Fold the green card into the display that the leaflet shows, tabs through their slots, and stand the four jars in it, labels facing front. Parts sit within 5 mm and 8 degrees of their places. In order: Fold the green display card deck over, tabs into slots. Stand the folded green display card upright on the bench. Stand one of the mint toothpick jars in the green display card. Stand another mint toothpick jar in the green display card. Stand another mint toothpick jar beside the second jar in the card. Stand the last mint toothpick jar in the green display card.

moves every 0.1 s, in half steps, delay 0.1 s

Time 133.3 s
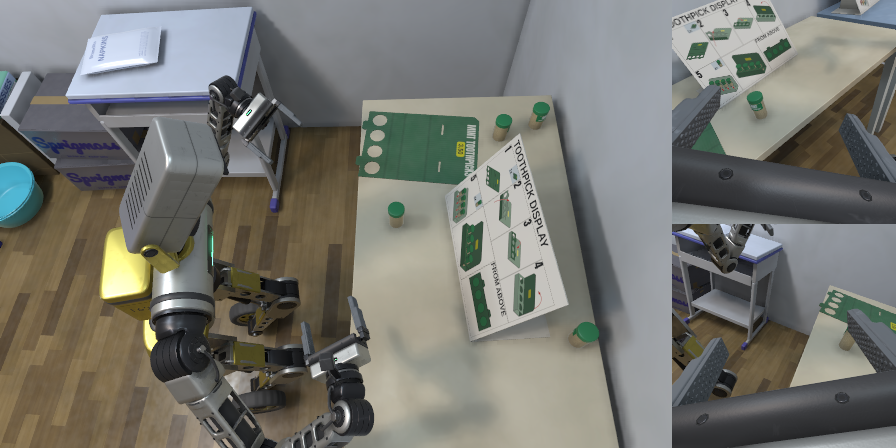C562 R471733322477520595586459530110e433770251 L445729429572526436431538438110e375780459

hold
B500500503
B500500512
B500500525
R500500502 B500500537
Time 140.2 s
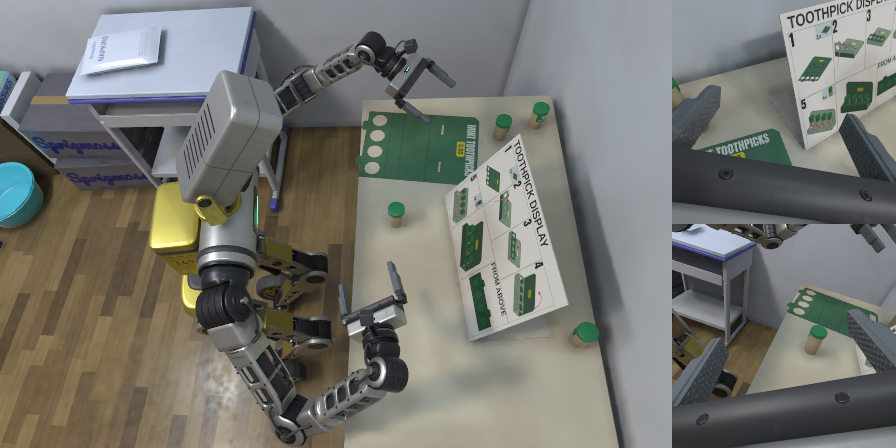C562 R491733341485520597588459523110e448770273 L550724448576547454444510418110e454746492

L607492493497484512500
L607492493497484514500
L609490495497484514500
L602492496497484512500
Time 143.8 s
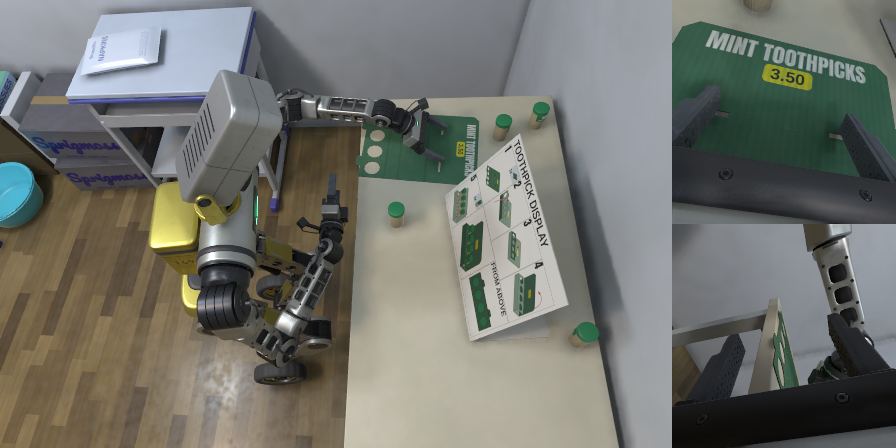C562 R469787436507500600500400500077e429798320 L552789466581557486483500402110e437764492

hold
R500502500500500500500
L500504500
L496512500
L494520500500500502500
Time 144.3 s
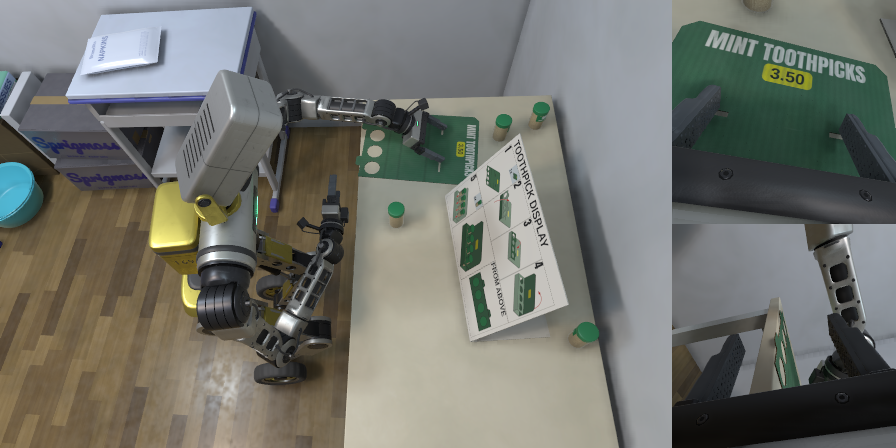C562 R469788436507500600500400500077e429798320 L551790466581557486483500402110e437765492

L496514500
L500506500
hold
L494502502
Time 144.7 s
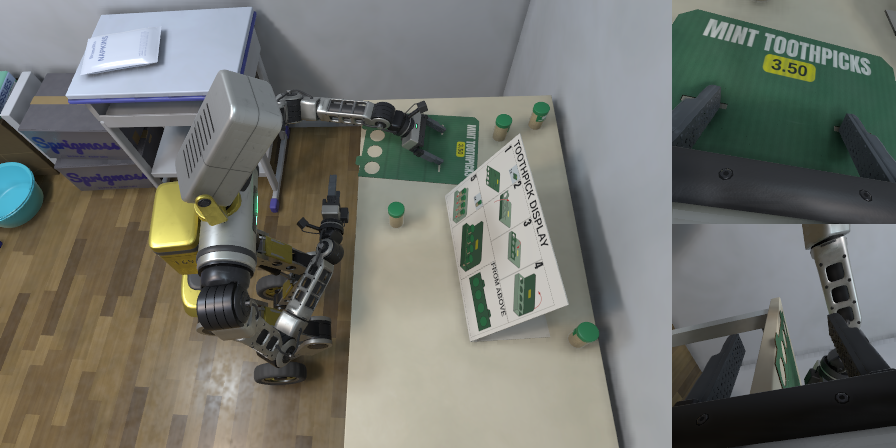C562 R469788436507500600500400500077e429798320 L551792466580558486483500402110e437765492

L474504504500496500500
L453504509500494500500
L445506511500492502500
L443506510500492502500
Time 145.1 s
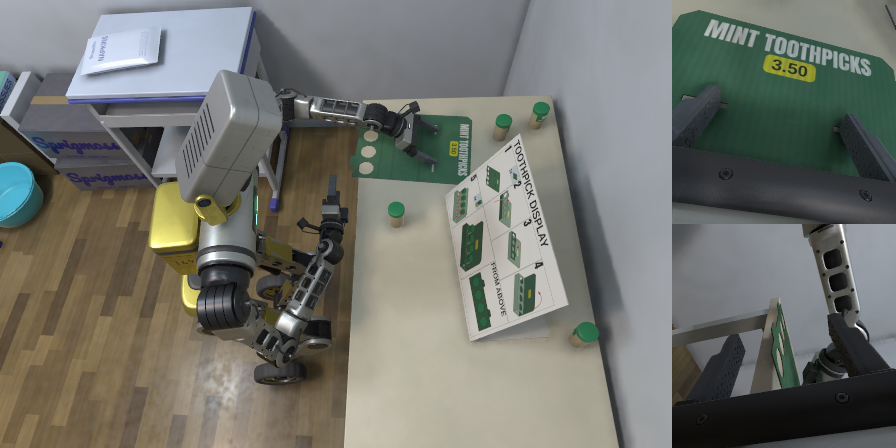C562 R468788436507500600500400500077e429798320 L543792468581557489486500401110e429764495

L441506510498492502500
L443506512498492502500
L445508511500492502500
L453508509500494502500
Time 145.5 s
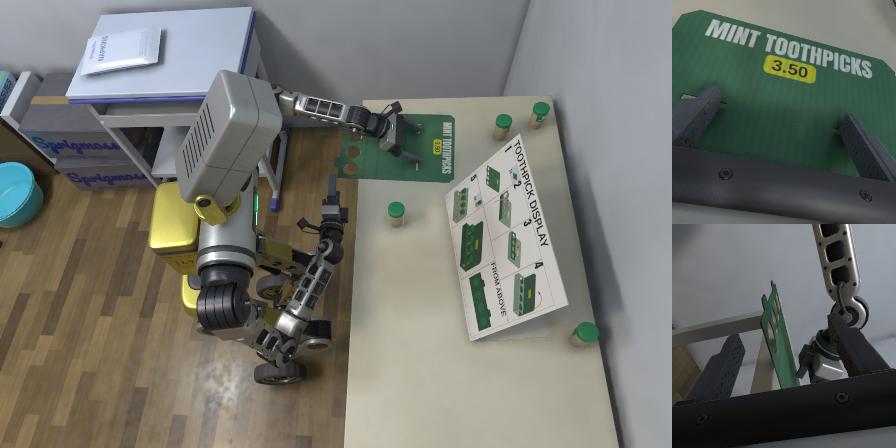C562 R469788436507500600500400500077e429798320 L531792470582557493491501400110e419761499

L474506504498496502500
hold
L498506500
hold
R500504506500500500492 L498502500
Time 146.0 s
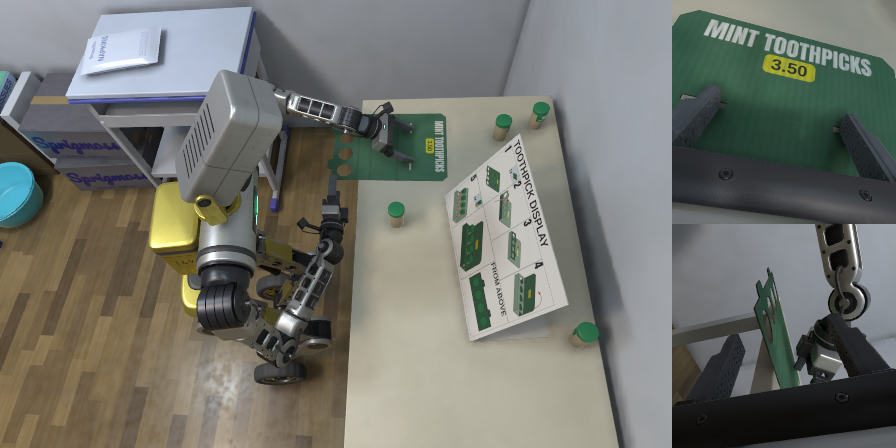C562 R469788436507500600500400500077e429798320 L528792470582557494493501400110e416760500

R496516528500502500500e509500519 L498490500
R495526554500504500473e526498530 L496472500
R498528570e546492539 L492446501498500502500
R503524572500502500476e551486547 L488430499492504505492
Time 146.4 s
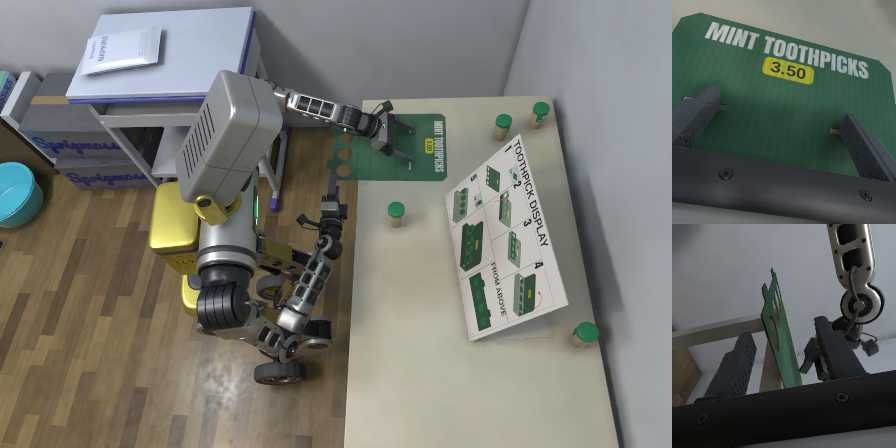C562 R468792444509500600500400500042e434797325 L527789470582558494493500400110e416756502

R506516563e545484545 L490424493477510513500
R505510548500500500500e534488536 L493426490465514522493
R502504526 L497428488458518525500
R501502508500500500482 L497432484456520525493
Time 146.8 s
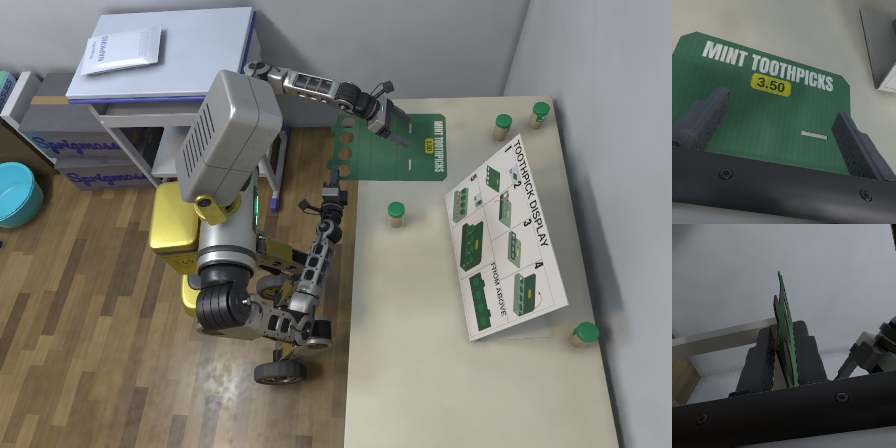C562 R469794456509500600500400500018e441795333 L525771469571565473486476404095e418743507

L497432482454520525500
L497432482454520525496
L497430482456520525500
L497430482456522525496
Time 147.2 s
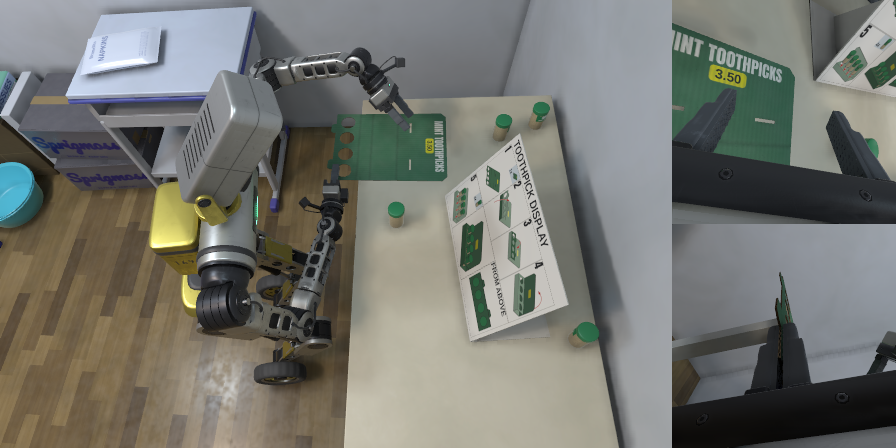C562 R469795456509500600500400500002e441795333 L525758466556563446480447418084e428746504

L497430484456522525500
L495428486456520527500
L495426486456520527500
L497426488456520525497
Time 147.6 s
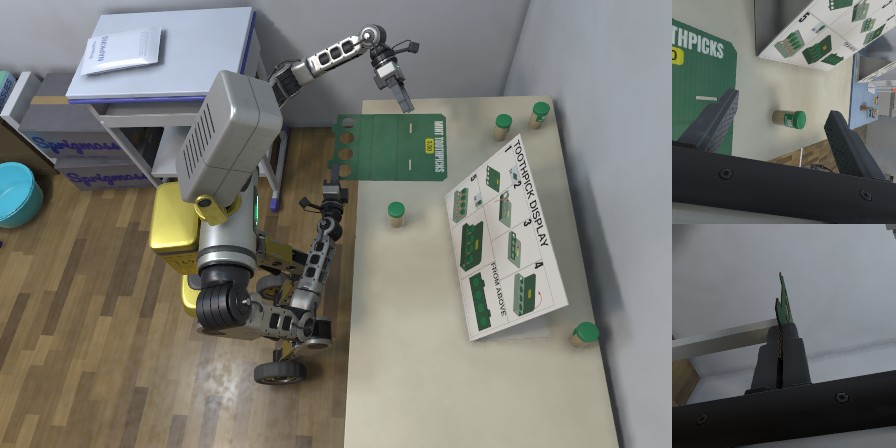C562 R469795456509500600500400500002e441795333 L524742462534549420482420443080e442747499

L497428488456520525500
L497426490456520525500
L499424490456520525500
L499424492458518525500
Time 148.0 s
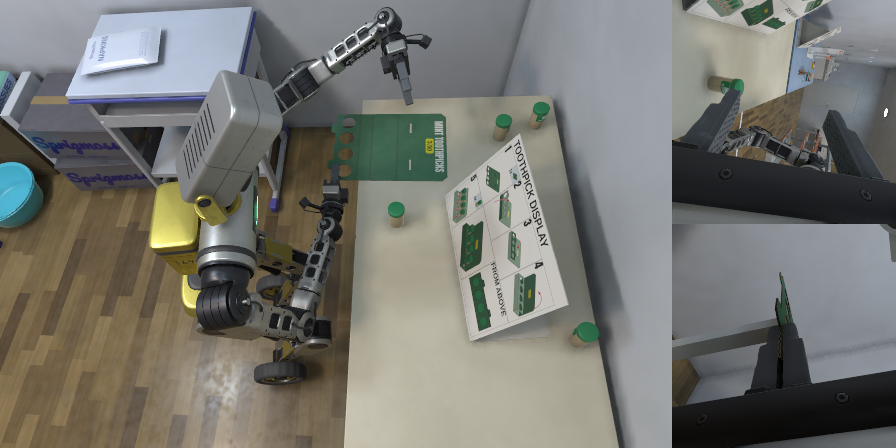C562 R469795456509500600500400500002e441795333 L523726460514524404492404475077e455743493

L498426494458518525500
L498434496465516522500
L500464496479510513500
L500488498
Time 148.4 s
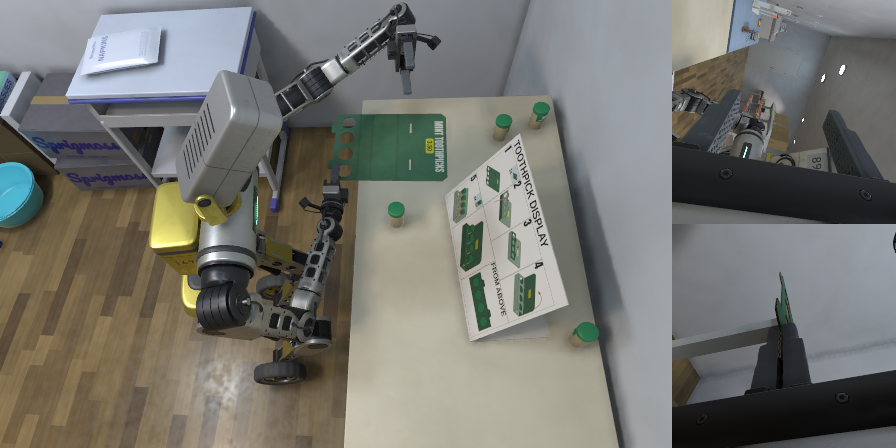C562 R469795456509500600500400500002e441795333 L523711459499498400508400502077e462740488

hold
hold
R496468496e500500496 L502498500500498498500
R493436490e497500492 L502496500500496498500
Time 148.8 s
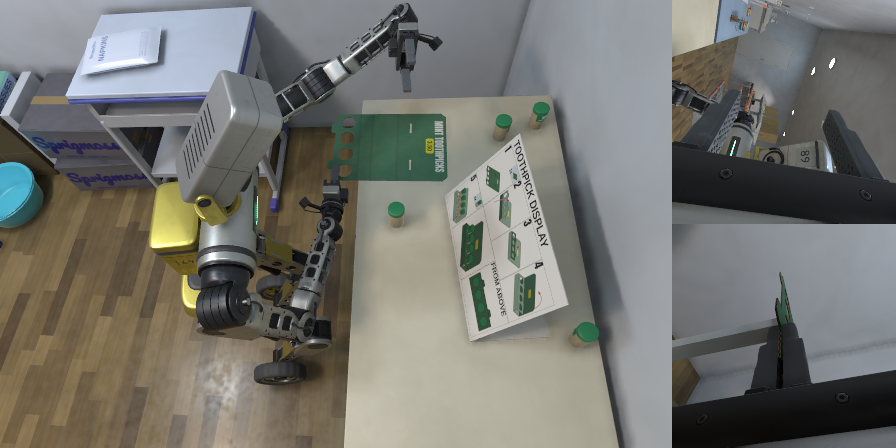C562 R469794456509500600500400500002e441795333 L523711459499497400508400503077e462740488

R498418472500498500500e489504485
R503414452500496500500
R506414438500496500500
R506416434502494500500
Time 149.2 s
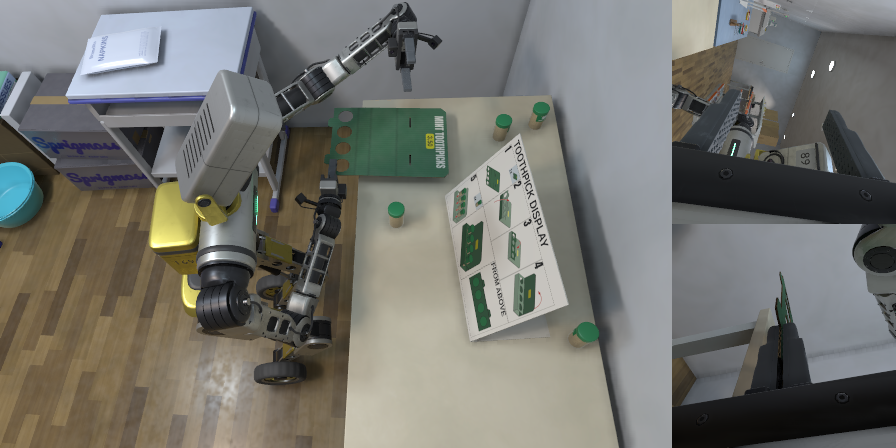C562 R469777449507500600500400500002e438796329 L523710459501497400508400503077e461741488

R507422426502492500500
R507432418500490498500
R506444408500486498500e535482426
R504456402502484500500
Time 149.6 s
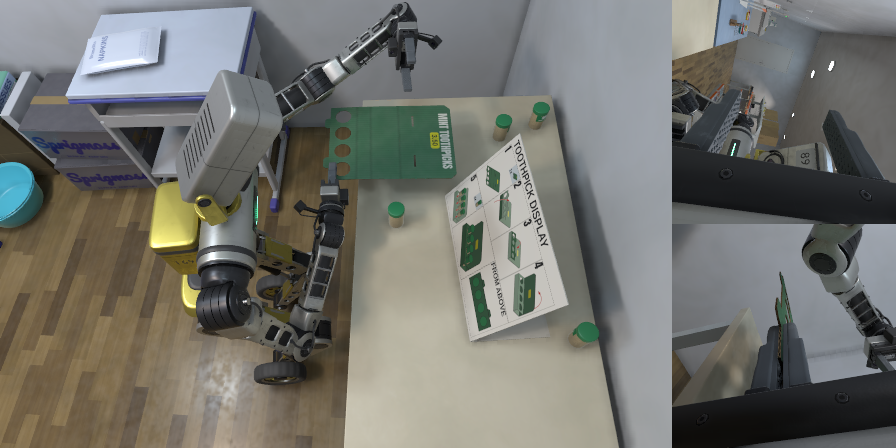C562 R470761432501501600500400501002e444794316 L523710459501497400508400503077e461741488

R504468398502484500500
R505478396502482500500
R505484394502480500500e498470412
R505486392502480500500e483474423 L500506498
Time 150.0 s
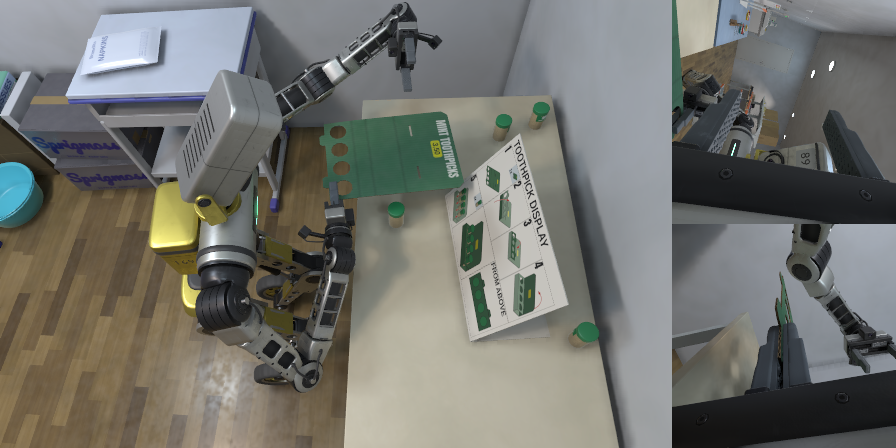C562 R471755407487501599500400501002e447787296 L523710459501497400508400503077e461741488

R505488392502480500500 L501532490
R503490392502480498500 L501562482
R505490392502480498500 L502588476
R505490390502480500500 L502600470
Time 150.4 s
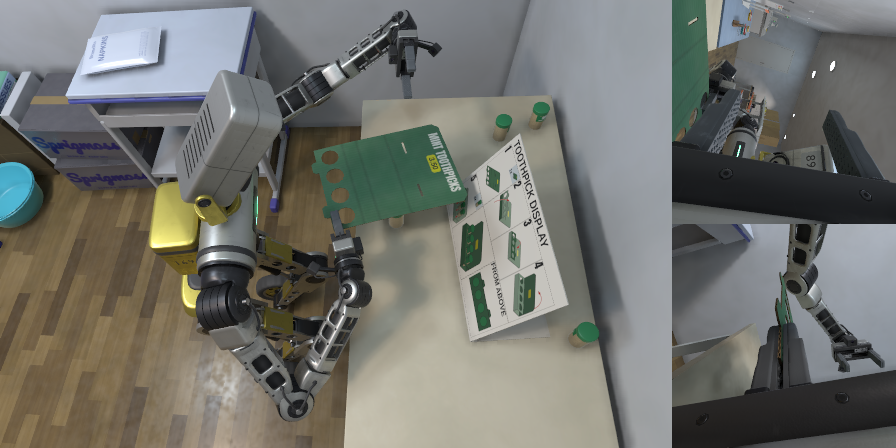C562 R472753386475501597500400501002e442781282 L523719456501497400508400503077e458748488

R507490390502482500500 L502606468
R507490392502482500500 L502606468
R506490406502484500500 L502606468e487550479
R505492426502486500500 L502604468
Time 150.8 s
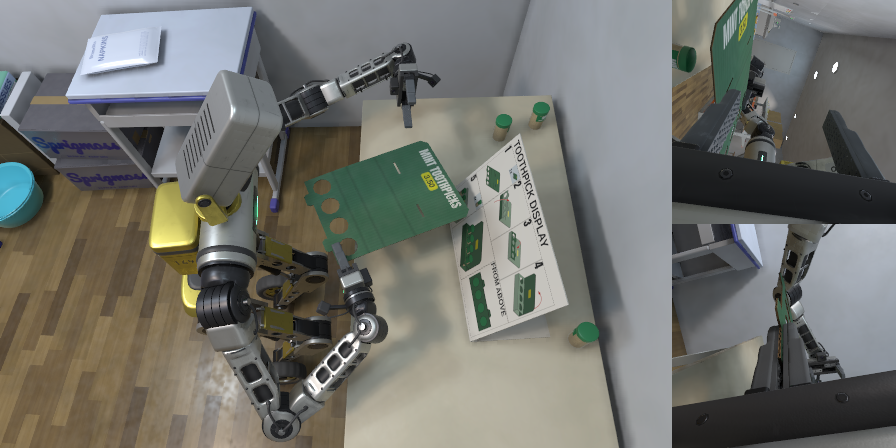C562 R473751363462501593500400501002e438775273 L523742449501496400507400504077e454759485

R505494458 L500592474
R503496484 L499572480
L501540488
hold
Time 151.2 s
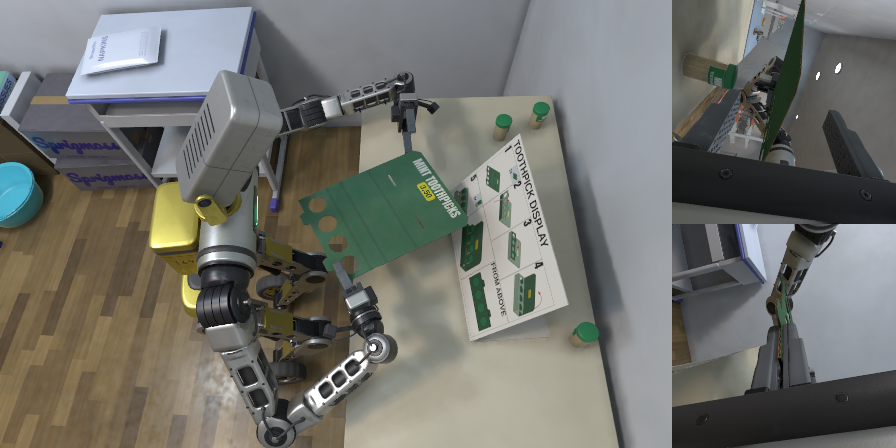C562 R473750356458501591500400501002e437774272 L524760444501496400508400504077e453765482

L500500500
hold
L500498496500500498493
L504484474500500496500
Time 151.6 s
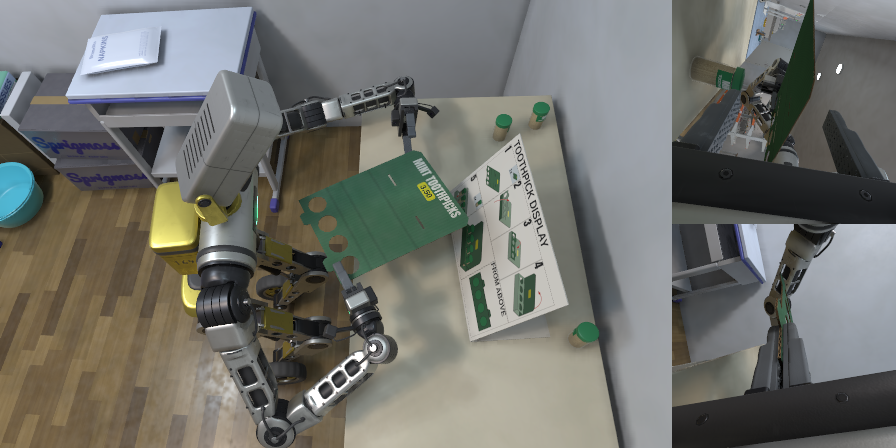C562 R473750356458500591500400500002e437774272 L524760443501497400507400503070e453765482

L505472448502502494473
L504468430
L503472422500500496475
L500482430500500498500
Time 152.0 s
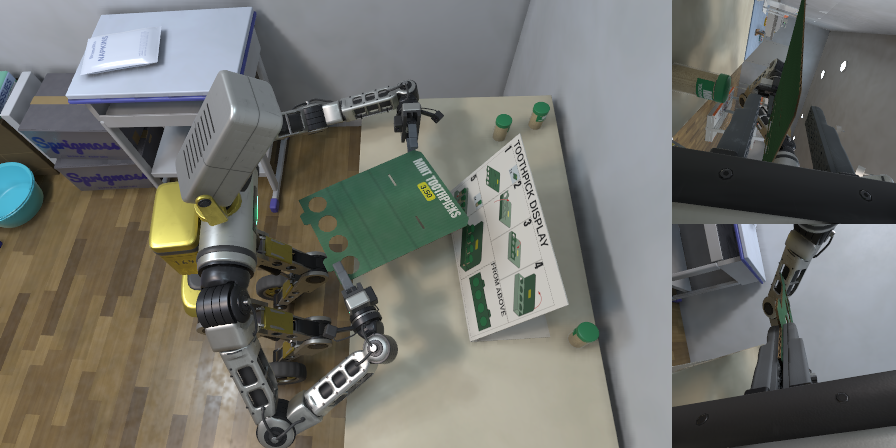C562 R473750356458500591500400500002e438774272 L525754430500498400503400502018e454767480

L500490444
L500496470
L499500490
hold
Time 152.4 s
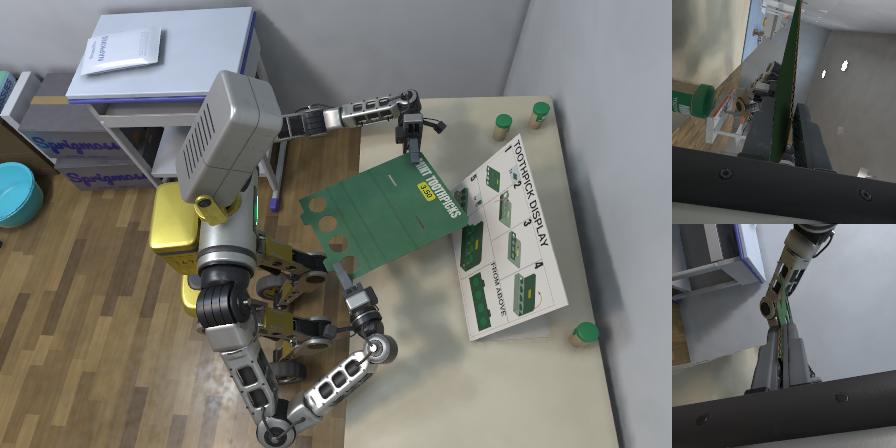C562 R473750356458500591500400500002e438774272 L525753422499498400504400502018e454768478

hold
L500498500500500500482
hold
hold
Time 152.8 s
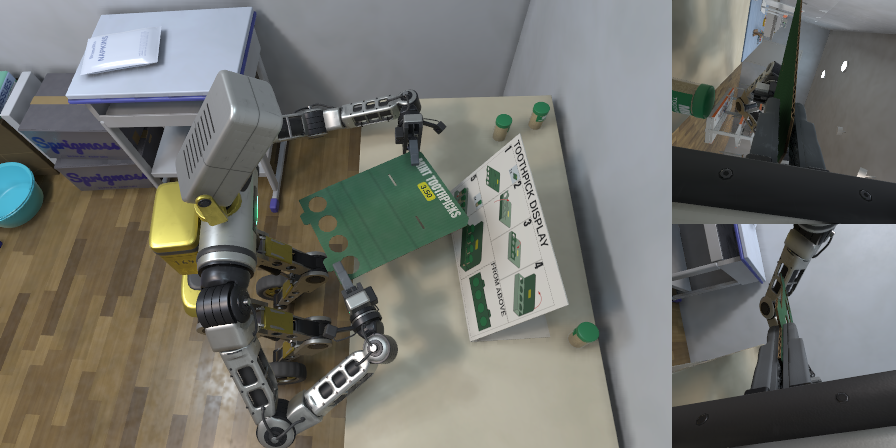C562 R473750356458500591500400500002e438774272 L525753422499498400504400502001e454768478

hold
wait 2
R502488502495500514500 L500500502
R502474502488500527500
R504466502486500535500 L500498502500500498500
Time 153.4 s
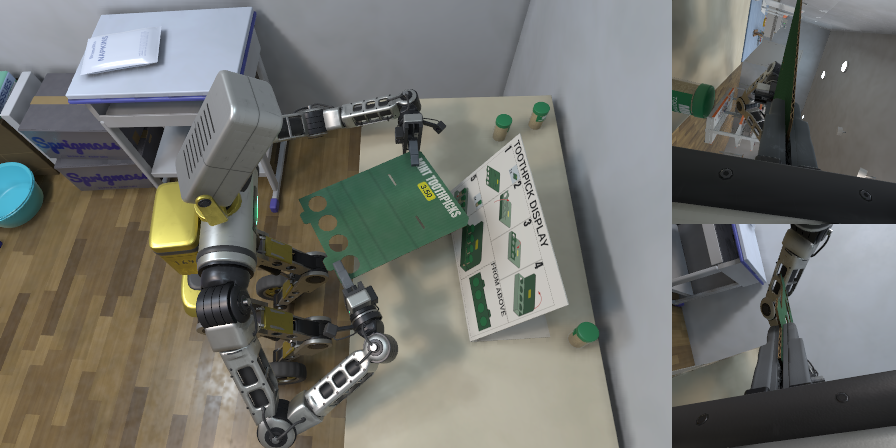C562 R474748356458500591509401505002e439772271 L525753422500498400504400502001e454768478

R506466502484500535500 L500496502
R508466504484500537500
R510468507484500537500 L500498502
R514468507486500535500e527472492 L498498502500500498500
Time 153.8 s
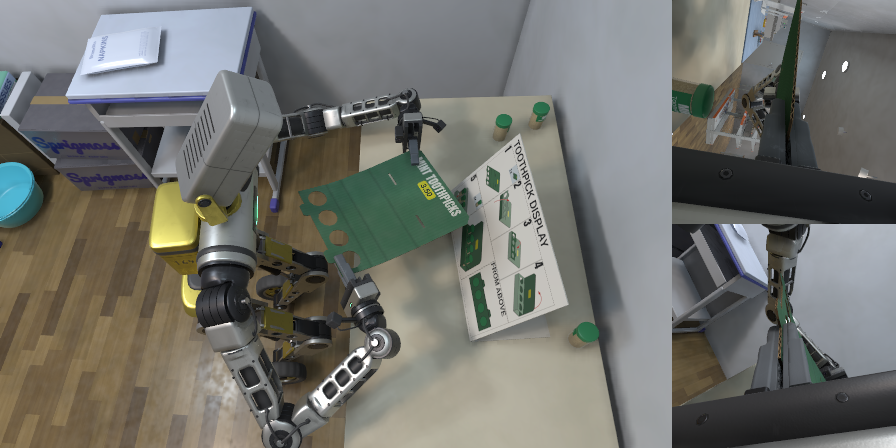C562 R475740357458500591535408517002e444767268 L525752423500498400503400502001e454768478

R516470507486500535500 L498496502
R517470509484500537500 L498496500500500498500
R519472511484500537500
R521474511484502535500 L498496498
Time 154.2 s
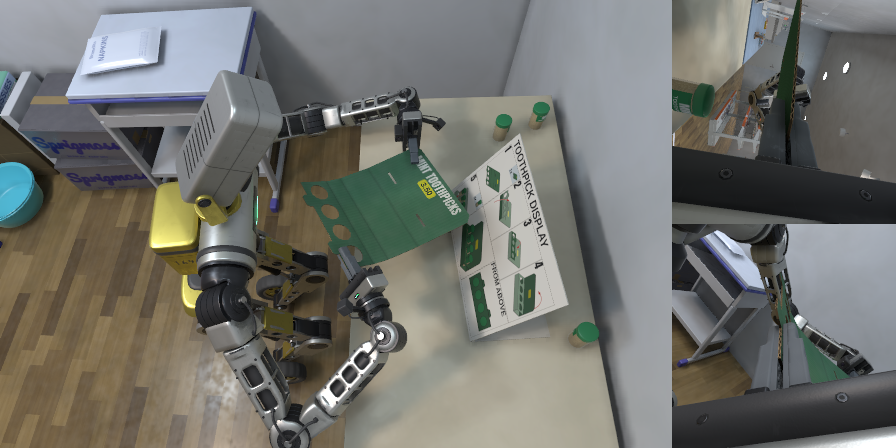C562 R479734359457500590558423527002e450762268 L525752423501499400502400501001e454768479

R523476513484502535500 L498496498500500500500
R527478516484502535500 L498494498
R529480516484502535500 L498496498
R529482516484502535500
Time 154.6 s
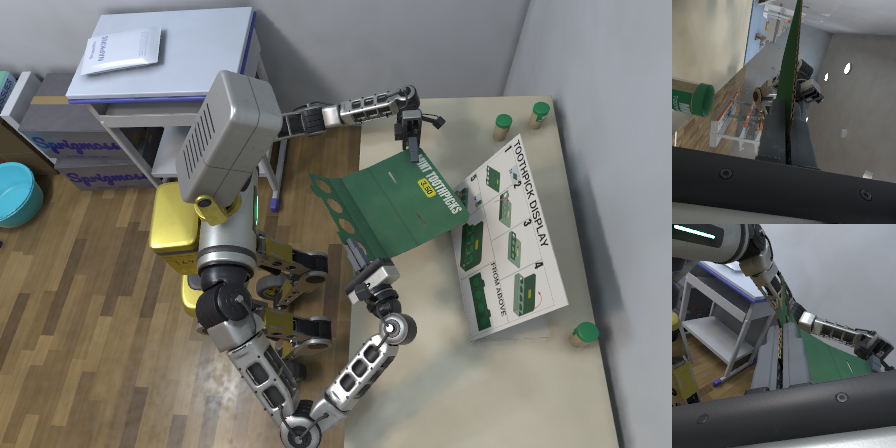C562 R484729361457500590575445536002e456758270 L525751424501500400501400500001e454767479

R529486516484502535500 L496498496498502500500
R527488516484502535500
R527490514484502535500
R525494514484502535500
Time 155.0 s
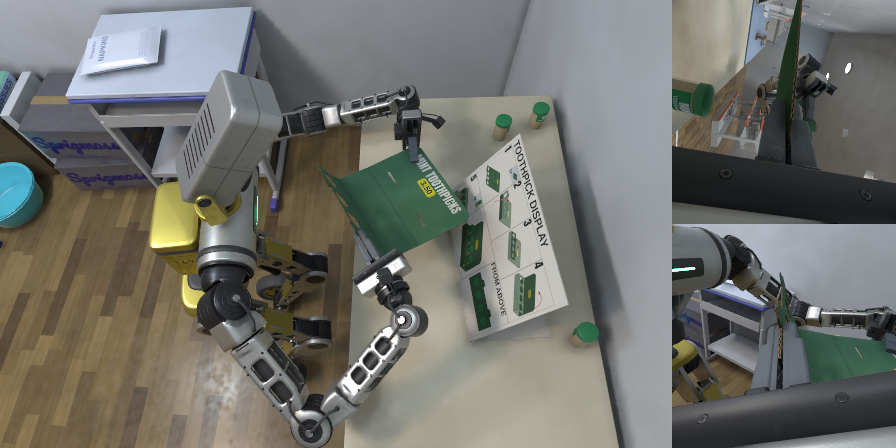C562 R489725364457499590586471541002e462755272 L524751424501500400501400500001e454767479

R525496514484502535500 L498498498498500500500
R523498511484502535500
R521498511484500535500
R521500509484500535500
